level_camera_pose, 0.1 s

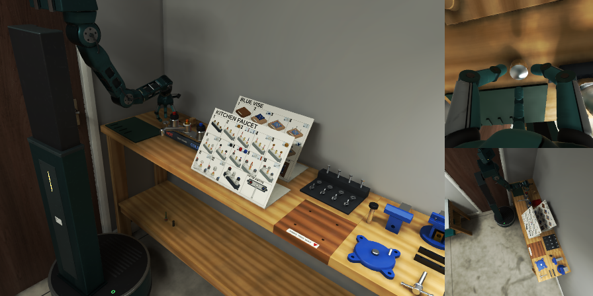R -291 739 1802, 0 100 0, 17 0 -98, 49, tips 0 -33 152, 29 17 152, -28 16 152. Base. Camera 791, 2 45 89, 100 -5 0
R427685701500600500517500402049t500500500i500500500m500500500 B500500500

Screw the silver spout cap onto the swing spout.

R427686701500600500517500402049
